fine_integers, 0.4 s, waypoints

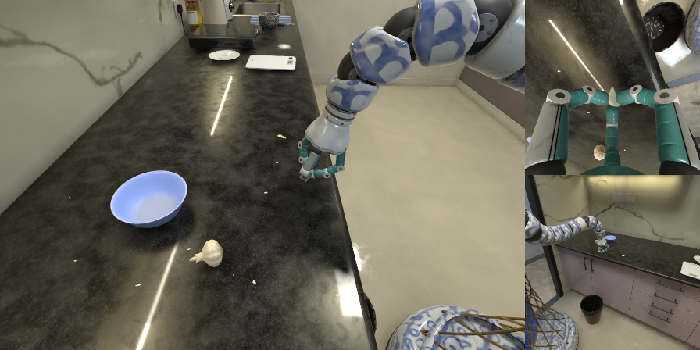R 639 278 876, 17 17 -97, -95 29 -11, 12, tips 0 -14 132, 13 7 132, -12 6 132. Camera 382 658 1272, 55 -50 -66, -67 -74 0
63933,27824,87648,-17356,23274,569,1230,0,-1430,13179,1262,701,13191,-1218,630,13167

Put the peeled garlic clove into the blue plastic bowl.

68448,36006,94026,-13656,24276,1682,0,0,-1030,12979,739,394,12919,-818,330,12967
